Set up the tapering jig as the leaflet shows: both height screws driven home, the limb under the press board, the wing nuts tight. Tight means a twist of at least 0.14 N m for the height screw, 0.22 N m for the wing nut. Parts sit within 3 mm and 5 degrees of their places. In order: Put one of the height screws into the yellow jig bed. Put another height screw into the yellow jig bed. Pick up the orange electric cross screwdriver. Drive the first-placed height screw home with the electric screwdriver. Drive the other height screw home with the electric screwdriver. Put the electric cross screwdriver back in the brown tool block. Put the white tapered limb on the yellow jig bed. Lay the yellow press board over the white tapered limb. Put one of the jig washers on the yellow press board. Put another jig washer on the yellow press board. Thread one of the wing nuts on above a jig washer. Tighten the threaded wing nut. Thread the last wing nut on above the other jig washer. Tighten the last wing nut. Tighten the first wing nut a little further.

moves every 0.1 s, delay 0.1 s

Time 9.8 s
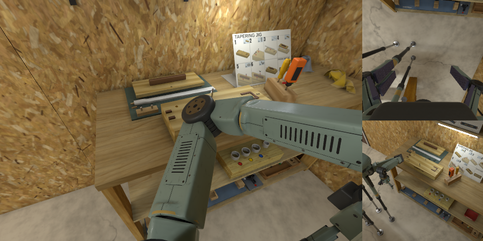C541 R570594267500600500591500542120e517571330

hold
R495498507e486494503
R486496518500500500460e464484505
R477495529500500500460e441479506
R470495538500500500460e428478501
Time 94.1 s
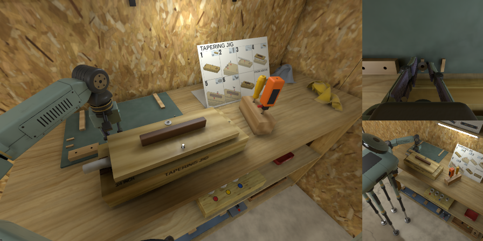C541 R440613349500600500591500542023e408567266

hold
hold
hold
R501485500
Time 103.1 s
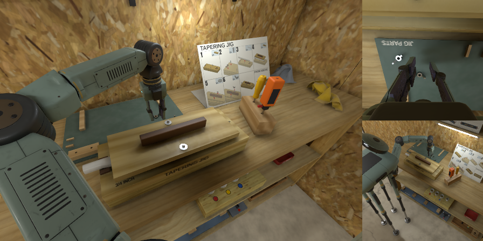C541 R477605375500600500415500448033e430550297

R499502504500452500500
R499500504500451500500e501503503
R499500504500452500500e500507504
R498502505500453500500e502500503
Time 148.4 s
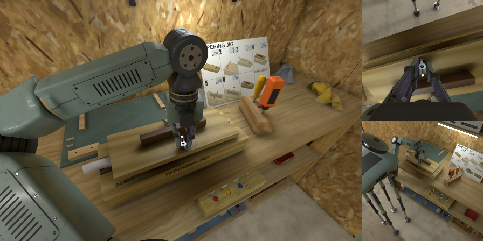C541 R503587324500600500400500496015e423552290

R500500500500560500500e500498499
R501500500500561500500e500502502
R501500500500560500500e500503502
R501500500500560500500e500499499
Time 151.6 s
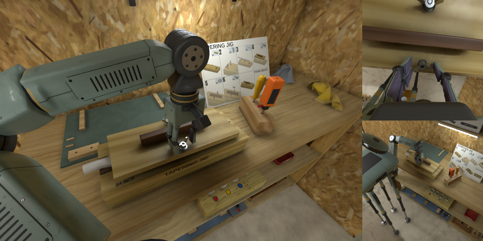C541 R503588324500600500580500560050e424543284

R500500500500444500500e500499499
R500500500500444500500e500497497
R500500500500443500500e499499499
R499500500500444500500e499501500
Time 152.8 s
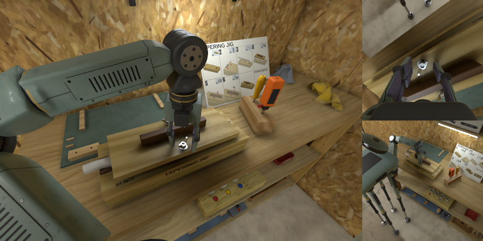C541 R503588324500600500400500501050e424543284

R499500499500444500500e499500499
R499500500500443500500e500498498
R500500500500443500500e501497498
R501500499499443500500e501499500
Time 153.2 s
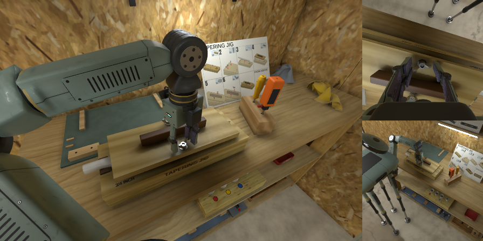C541 R503588324500600500431501428050e424542283

R501500499499443500500e502490493
R500500500500448500461e503484489
R500499500500466500500e502490493
R500499500500486500500
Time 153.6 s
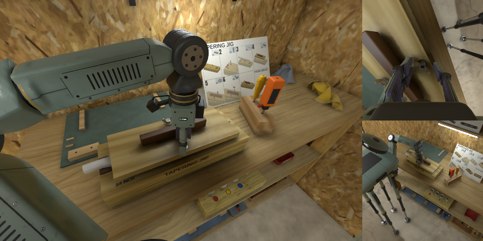C541 R503588323500600500505500400050e425538280

hold
hold
hold
hold
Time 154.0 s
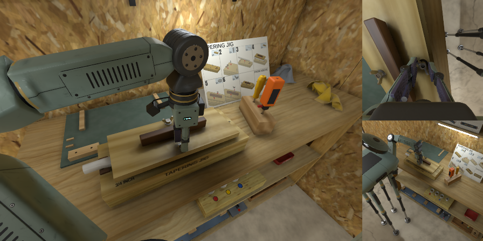C541 R503587324500600500518500402023e425537280

R500500500
hold
R500500500500501500495
hold
hold
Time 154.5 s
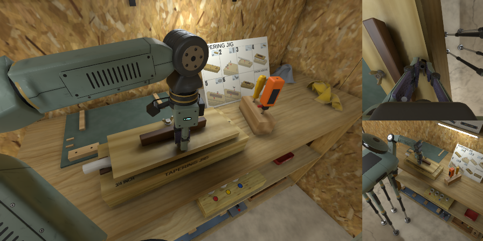C541 R503588323500600500517500402015e425538280

R500500500500524500500
R500500500500549500500e494531522
R500500500500560499500
R500500500500561499500
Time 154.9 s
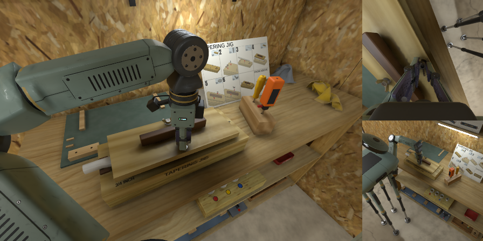C541 R503588323500600500483500401015e424543284

R500500500500562500500e499518512
R500500500500561500500e500503502
R500500500500560500500e500497498
R500500500500561500500e500499500
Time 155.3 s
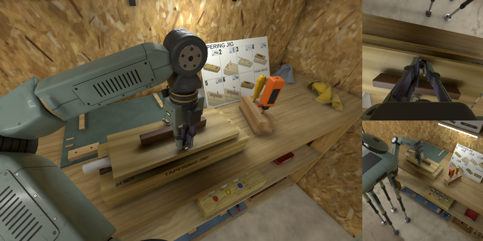C541 R503587324500600500413500451015e423552290

R500500500500562500500e500499500
R500500500500561500500e500500500
R500500500500561500500e500502501
R500500500500561500500e500501501
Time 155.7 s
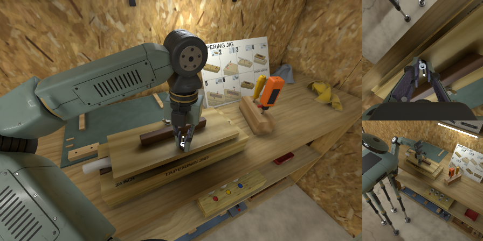C541 R503588324500600500407500537015e423552290

R500500500500560500500e500498499
R500500500500560500500e500497498
R500500500500561500500e500502501
R500500500500562500500e500503502
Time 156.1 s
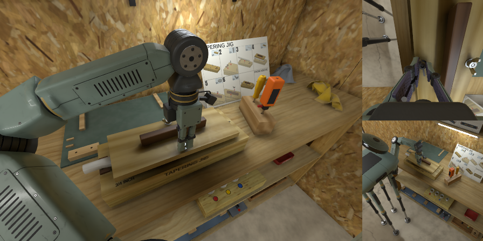C541 R503588324500600500470500595015e423551290

R500500500500561500500e500499500
R500500500500560500500e500496498
R500500500500561500500e500500500
R500500500500562500500e500502501
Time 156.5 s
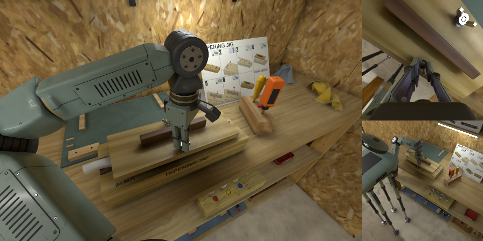C541 R503588324500600500564500577015e423552290

R500500500500561500500e500500500
R500500500500560500500e500499499
R500500500500561500500e499500499
R500500500500561500500e499500499
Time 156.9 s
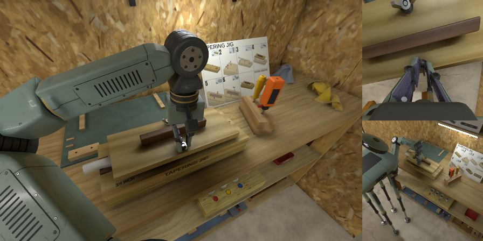C541 R503588324500600500600500509015e423552290

R500500500500561500500e499506504
R500500500500557500517
R500500500500536500500
hold
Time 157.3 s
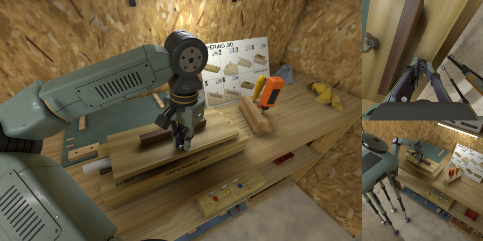C541 R503588324500600500572500430017e423556293

R500500499500502500500
hold
hold
R500500501500496500518
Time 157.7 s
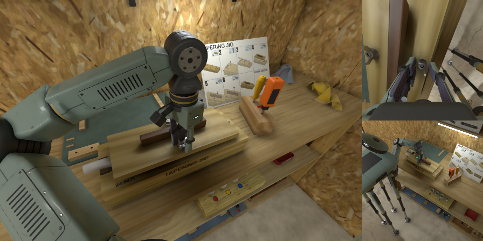C541 R503588323500600500562500422032e424558294

R501500500500477500500e499483489
R501500500500456500500
R500500500500446500500
R500500501500443500500
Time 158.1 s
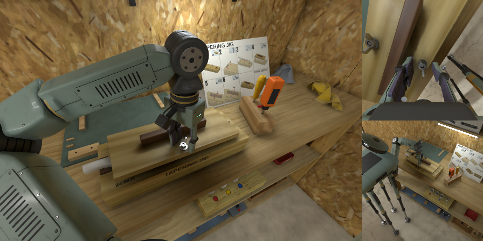C541 R504588323500600500584500445048e423552290

R500500500500444499500e501480484
R500499500500443499500e500491492
R500500500500445500500e499503502
R500500501500444500500e500503502
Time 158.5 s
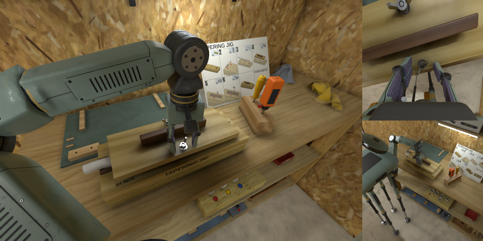C541 R504588323500600500597500525050e424543284

R500500501500443500500e500500500
R500500501500443500500e500500500
R500500500500443500500e500501501
R500500500500443500500e500499499
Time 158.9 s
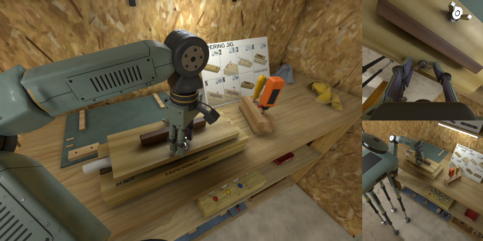C541 R504588324500600500548500588050e424543284

R499500500500443500500e500497497
R499500500500444500500e499500499
R499500500500445500500e499501500
R500500500500444500500e500499499
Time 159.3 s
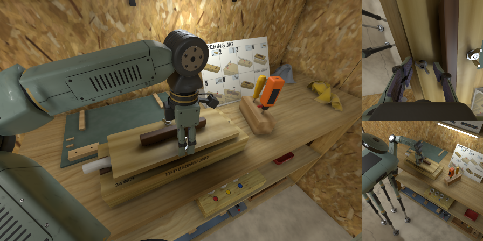C541 R503588324500600500467500594050e424543284

R500500500500444500500e499501500
R499500500500444500500e499502500
R499500500500444500500e499503501
R500500500500444500500e499502500
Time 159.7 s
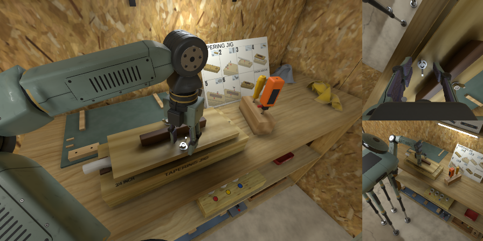C541 R503588324500600500408500540050e424543284

R500500499500444500500e500499499
R500500499500443500500e500497497
R500500499500444500500e500499499
R500500500500443500500e500500500
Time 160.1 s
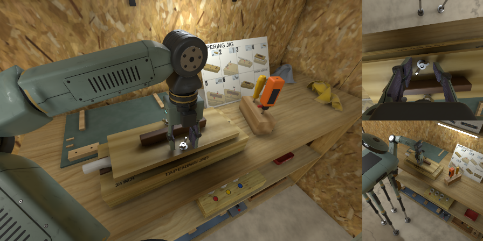C541 R503588324500600500408500460050e424543283

R500500500500444500500e500498499
R500500500500444500500e501495497
R500500499500443500500e503486490
R501500500500447500461e502489492
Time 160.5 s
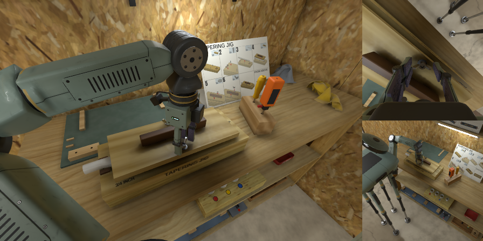C541 R503588323500600500478500402050e424540281

R501500500500466500500e500497498
R500500500500487499500
R500500500
hold
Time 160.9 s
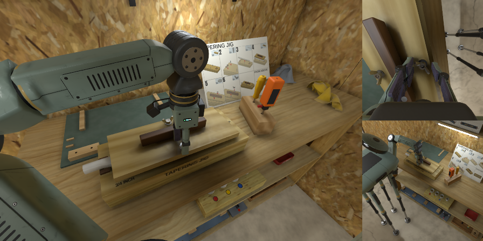C541 R503588323500600500519500402039e424539280

hold
hold
hold
hold
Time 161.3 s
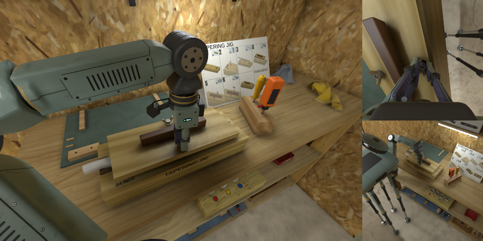C541 R503588323501600501519500402015e424539281

R499499500500523500500
R499499500500546500495e496528520
R499499500500556500500
R499500500500557500500e499525518
